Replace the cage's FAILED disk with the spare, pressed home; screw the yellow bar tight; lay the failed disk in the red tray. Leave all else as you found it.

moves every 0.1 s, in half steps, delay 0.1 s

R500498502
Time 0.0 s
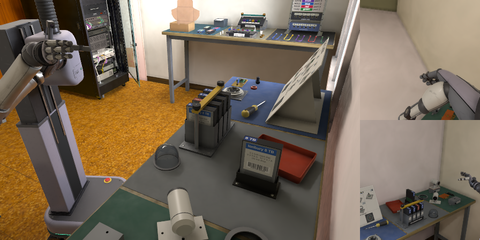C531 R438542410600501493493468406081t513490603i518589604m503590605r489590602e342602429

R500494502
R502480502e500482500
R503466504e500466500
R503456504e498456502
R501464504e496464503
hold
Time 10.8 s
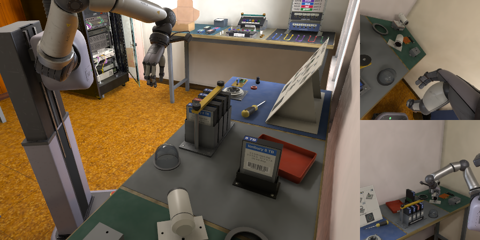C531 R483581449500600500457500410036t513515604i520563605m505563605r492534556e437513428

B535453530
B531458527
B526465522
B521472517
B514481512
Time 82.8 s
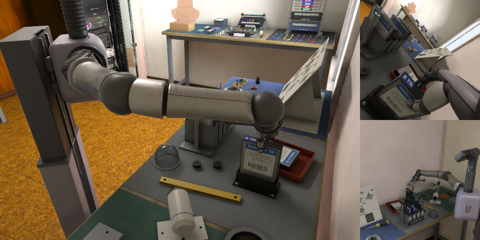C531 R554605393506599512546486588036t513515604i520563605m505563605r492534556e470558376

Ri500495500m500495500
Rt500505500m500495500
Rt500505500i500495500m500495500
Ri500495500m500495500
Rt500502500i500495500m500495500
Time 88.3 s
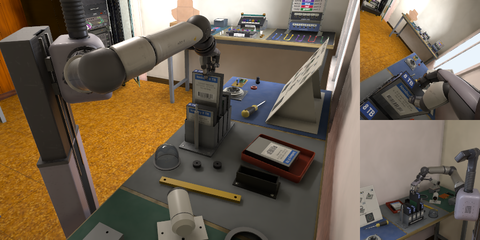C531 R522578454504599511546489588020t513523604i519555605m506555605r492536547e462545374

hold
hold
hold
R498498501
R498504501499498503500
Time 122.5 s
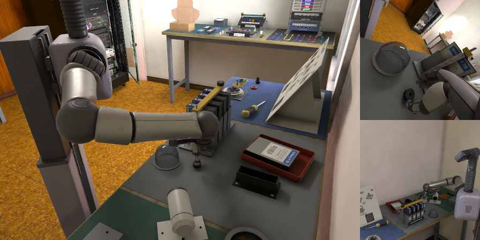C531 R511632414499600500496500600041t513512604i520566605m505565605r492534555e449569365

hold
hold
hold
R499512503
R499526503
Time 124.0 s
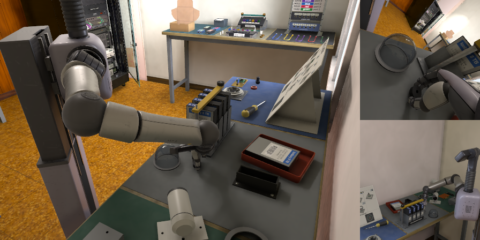C531 R511638414499600500496500600023t512520605i520556606m505557605r492534555e452565366

Rt500501500i500498500m501500500
R499500503t501507498i499496498m500499499
Rt501514497i499494498m500497499r500500497
Rt501513497
Rm500496499
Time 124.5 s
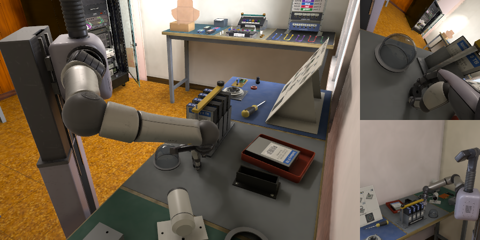C531 R511638414499600500496500600021t512521604i520554605m505556605r492534554e452565366

R501496502500498500500i499494498m500495498r500500498
R501482502500496500500r500500498
R501462502500490500500r500500498
R500432500500468500500t502511497r500500498
R499404498500442500500r500500498e530462513
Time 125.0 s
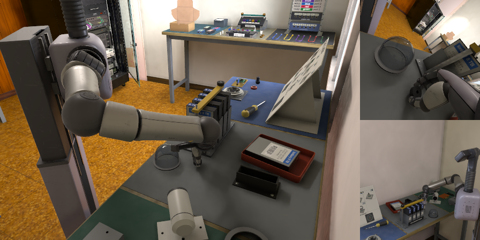C531 R511635414499600500493500600021t512522604i520554605m505555605r492534550e452565366

R499378503499414498500t502512497r500500498e551436526
R496362511500394500500t502513497i499493498m500494498r500501498
R492356527500382500500t502514496i499492498
R490360543498378501500
R496374565498376501500r500501499
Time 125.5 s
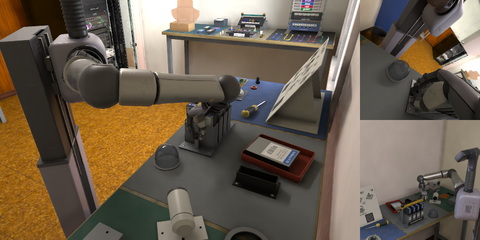C531 R511608416500600500431500572020t513522604i521554605m506555605r492535548e461552372

R502392580498376501500
R509422590501376502500
R509450590501382502500
R506484569501408502500
R503508542500436500500
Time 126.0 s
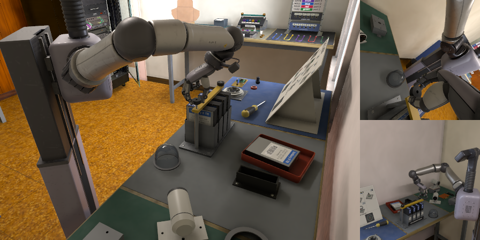C531 R512590433500600500400500491020t513522604i521554605m506555605r492536547e477535392

R499516518500466500500
hold
hold
R499500503
hold
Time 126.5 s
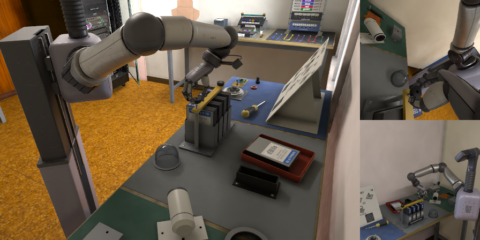C531 R512592436500600500405500470020t513522604i521554605m506555605r492536547e481533398

hold
R498500501
R498504501500502500500
R498510501
R501512502
R501512502
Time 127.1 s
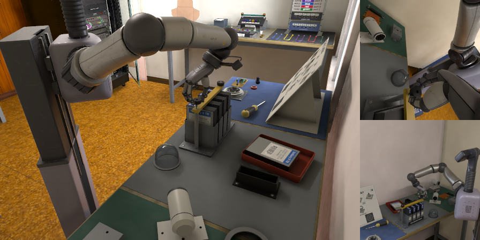C531 R512593436500600500404500471020t513522604i521554605m506555605r492536547e481534398

R499512503
R499516503
R501498502
hold
hold
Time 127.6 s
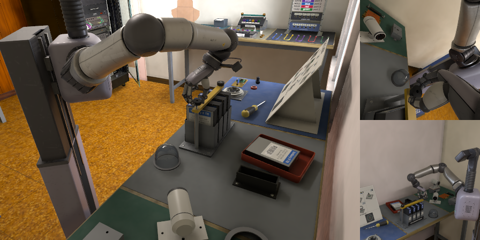C531 R512593436500600500404500471020t513522604i521554605m506555604r492536547e481534398

R499500503
hold
hold
R499494503
R498490501
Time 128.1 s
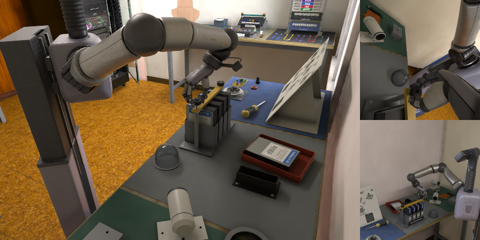C531 R512593436500600500404500471020t513522604i521554605m506555605r492536547e481534398

hold
R498494501
hold
R499498503
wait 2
R499500503501500502500
R499504503
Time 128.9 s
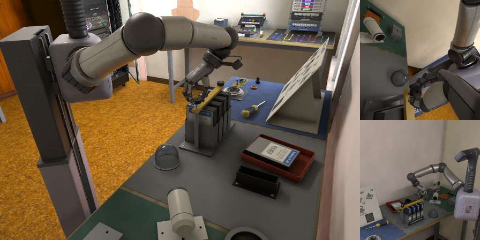C531 R512592436500600500404500471020t513522604i521554605m506555605r492536547e481533398

R499508503
R498510501m499493497
R498510501
R496512502
R498514501
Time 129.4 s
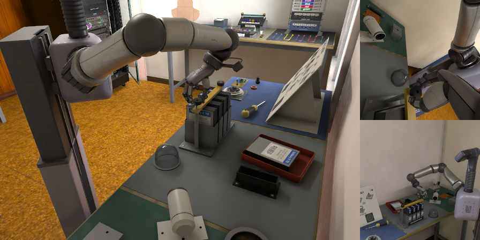C531 R512593436499600500404499471020t513522604i521554605m505555604r492536547e481534398

R499498503
Ri499494499m500496499
hold
hold
hold
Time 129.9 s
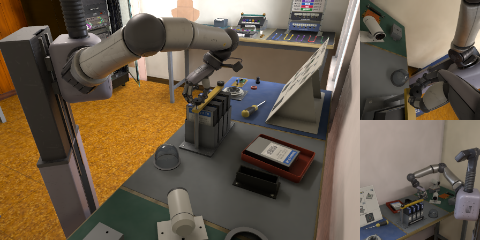C531 R512593436499600500404499471020t513522604i521554606m505555604r492536547e481534398

R498500501
R498498501
R498494501
R498490501
hold
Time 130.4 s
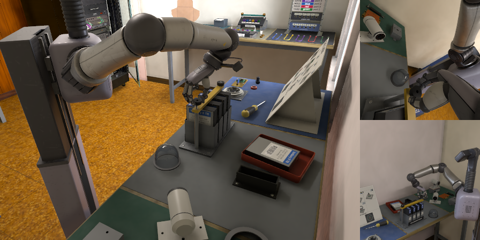C531 R512593436499600500404499471020t513522604i521554606m505555604r492536547e481534398

hold
hold
hold
R497500503t502514497i498492497m500494498
R497502503499498498500
R497506503
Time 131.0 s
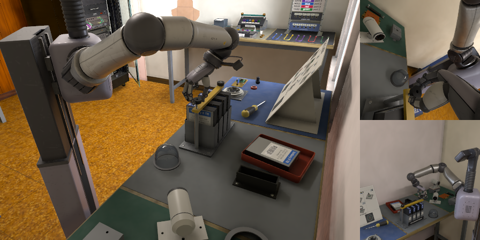C531 R512592436499600500404499471020t513522604i521554606m505555604r492536547e481533398

R497510503
R497512503
R499512503
R499514503
R501512502
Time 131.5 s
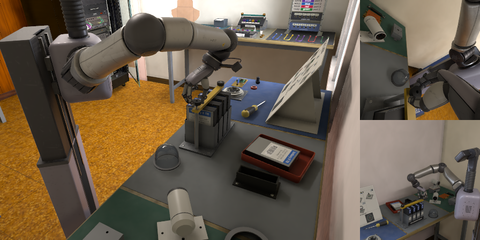C531 R512594436500600500405500470020t513522604i520554605m505555604r492536547e481534398

R498508501
hold
hold
R501500502
hold
hold
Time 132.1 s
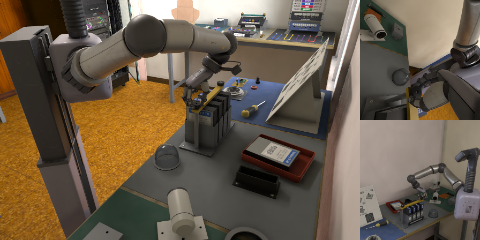C531 R512596436500600500405500470020t513522604i520554605m505555605r492536547e482534398

R501500502500524500500
R501500502500552500500
R500500500502588499500
R498500501500614500500
R498500501500632500500
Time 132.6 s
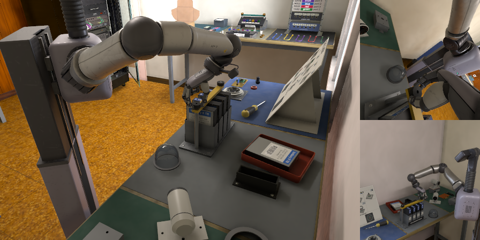C531 R512596436500600500400500502020t512522604i520554605m505556605r492536547e480535396

R499500503500640500500
R499500503500642500500e426528414
R499500503500644500500
R500500500501644502500
R499500503503638501500t501510497i499494498m500494498e406584414
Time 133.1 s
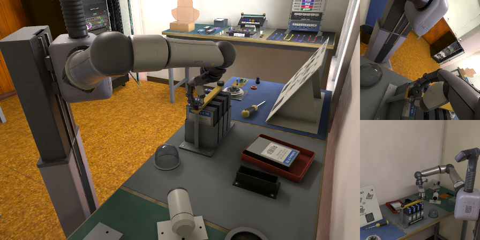C531 R512596436501600499450502586020t512523604i520554605m505556605r492536547e467539380

R499500503503618501500t500503499i500498499m500498499e426608430
R500500504502594499500t500499500i500501500m500501500
R501500508502560499500t501498500i500502500m500502500
R498500516502528499500t501496500i500503500m500502500
R487500525500496500500t501495500i500504500m500503500
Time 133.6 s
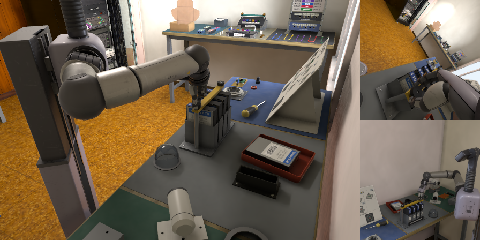C531 R512596436500600500520500598024t511521604i521556605m506558605r492536547e453556367

R475500533500476500500t502492500i500509500m500507500r500499504
R473500544500466500500t503493500i499508500
R482500549500462500500r500499504
R499500548500460500500r500499505
R516500541500460500500t501504500
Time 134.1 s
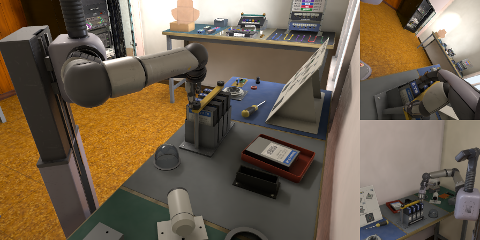C531 R508597444500600500502500600046t514507604i520565605m506565605r492535551e456550369

R529500522500460500500t499506500
R536500502502460499500t494506500r500500502
R530502478502460499500t492503500
R518502462502460499500t491498500
R497502453500460500500t493494500
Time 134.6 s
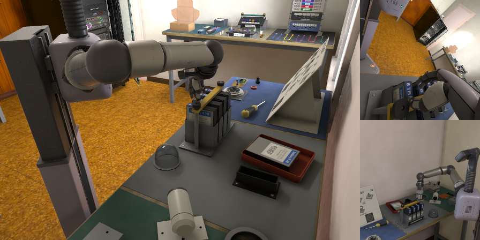C531 R512596446500600500473500596033t514520604i520566605m506565605r492534555e466542377

R477502453500460500500t497492501
R460500467500460500500t500491501
R448500481500460500500t505492501
R446500502498462501500t510497501
R453500518498462501500t512503501
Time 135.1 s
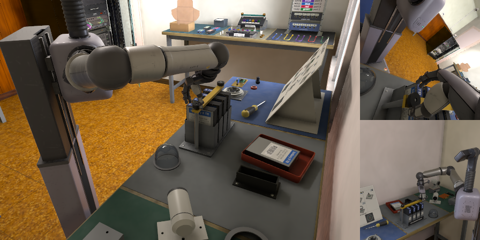C531 R508597439500600500446500584049t504504604i520566605m506565605r492534556e465544376

R469500533498462501500t510509501e525488522
R488500538500460500500t505512500
R509500531500460500500t500513500
R528500519500460500500t496509500
R535500500500460500500t494504500
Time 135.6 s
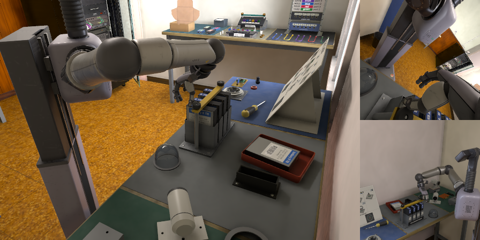C531 R503597444500600500424500565038t520515604i520566605m506565605r492534556e470542381

R536502482500460500500t493499500
R526502465500460500500t493495500
R513502451500460500500t496491501
R495502448500462500500t499489501
R476500449498462501500t504489501
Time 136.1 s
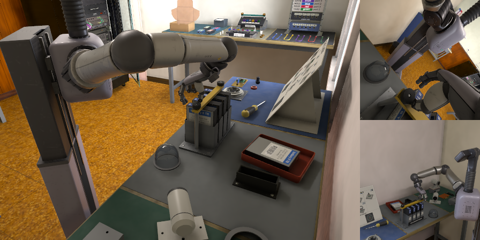C531 R509597440500600501408500540034t505519603i520566605m506565605r492534556e476540387

R460500463498462501500t510492501
R452500479498462501500t514499502
R453500503498460501500t512507501
R464500522498460501500t506511501
R486500532498460501500t501513500
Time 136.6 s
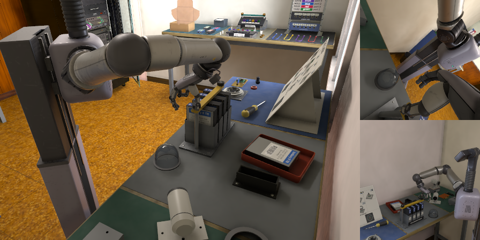C531 R502597435500600500401500513050t519503604i520566605m506565605r492534556e474541385

R506498534500460500500t497511500
R526500526500460500500t492505500
R540500511500460500500t490500500
R545502489500460500500t491495500
R545502472500464500500t494491501
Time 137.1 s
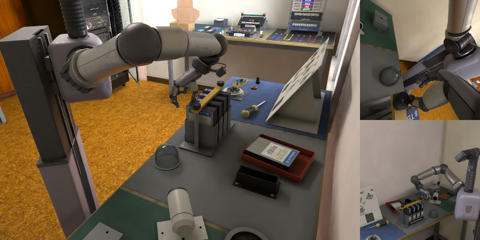C531 R504597440500600500401500484030t514523603i520566605m506565605r492534556e479538392

R539500474499474498500t498489501
R536498487t502490501
Rt506492501
R513498501t504497500
Rt503501500
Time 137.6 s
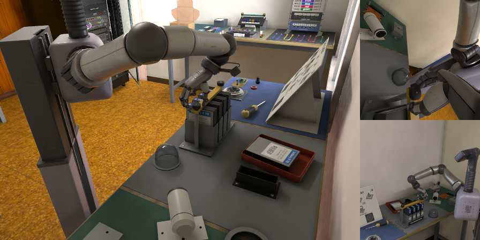C531 R511597436500600500405500470043t510510604i520566605m506565605r492534556e482538396

R499498503
Rt501503500
hold
Rt500501500
Rt500504500i500496500m500496500
Rt500505500i500495500
Rm500495500
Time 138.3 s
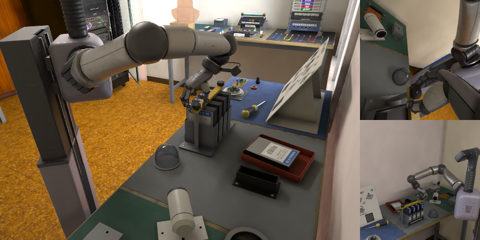C531 R512597436500600500405500470037t513514604i520564605m506563605r492534556e482538396

Rt500504500i500495500m500495500
Rt500504500i500495500m500495500
Rt500504500m500495500
Rt500504500i500495500m500495500
Rt500504500i500495500m499500500
Rt500499500i500497500m500501500
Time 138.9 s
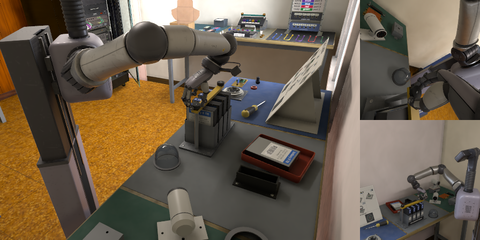C531 R512597436500600500405500470023t513520605i520556605m506556605r492534556e482538396

Rt500504499i500499499m500498499r500500499
Rt500508498i499498499m500495499r500500497
Rt500505499i499499499m500497499
hold
Rt500505499i500497499m500497499r500500498
R499498503500504500500r500500498
R498498501500528500500t501506499r500500498
R498498501500558500500m500496499r500501498e490512476
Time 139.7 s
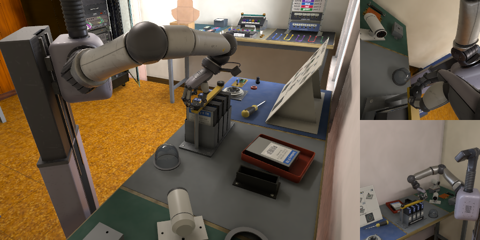C531 R512597436500600500405500470022t513521604i520556605m505556605r492534552e482538396

R498498501500594500500
R498498501500618500500
R498498501500634500500t501507499r500501499
R496498502500640500500i499497500
R496498502501642502500t502508498i499496499m499495498r500501498
